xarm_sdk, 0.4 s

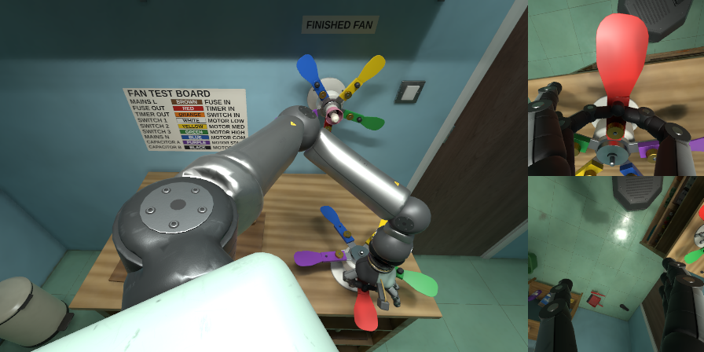R 522 -271 453, 0 0 -100, 0 100 0, 126, tips 0 -75 145, 23 74 147, 0 74 147, -23 74 147. L 464 194 109, 3 -2 -100, -77 64 -3, 9, tips 0 16 128, 23 -82 143, 0 -11 130, -23 -87 141. Base. Head 64 42. Camera 93 75 785, 32 66 -67, 90 -44 0
right.set_servo_cartesian([521.7, -270.7, 453.2, -180.0, -0.1, 180.0])
right.set_gripper_position(850)
right.move_thumb(0.0, -75.3, 145.1)
right.move_index(23.0, 73.6, 146.7)
right.move_middle(0.0, 73.6, 146.7)
right.move_ring(-23.0, 73.6, 146.7)
left.set_servo_cartesian([464.3, 193.8, 108.7, -178.1, 0.4, -129.9])
left.set_gripper_position(60)
left.move_thumb(0.0, 16.1, 127.9)
left.move_index(23.0, -82.3, 142.9)
left.move_middle(0.0, -10.5, 129.7)
left.move_ring(-23.0, -87.5, 141.0)
base.move(0.0, 0.0, 0.0)
head.move(63.8, 42.3)

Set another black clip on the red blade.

right.set_servo_cartesian([521.8, -271.0, 453.1, -180.0, -0.1, 180.0])
left.set_servo_cartesian([464.1, 193.4, 108.9, -178.2, 0.3, -129.4])
left.set_gripper_position(73)
left.move_thumb(0.0, 17.1, 127.9)
left.move_index(23.0, -82.0, 143.1)
left.move_middle(0.0, -11.5, 129.7)
left.move_ring(-23.0, -88.5, 141.0)
